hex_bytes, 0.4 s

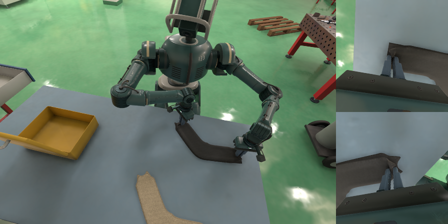R 121 710 538, 0 100 0, -51 0 86, 9. L 400 709 348, -1 100 -1, -99 0 11, 7. Base. Camera 735, 4 76 65, 100 -6 0

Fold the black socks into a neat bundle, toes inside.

80890380F800800800B127FC6EF8077FA7FE802B00800800800
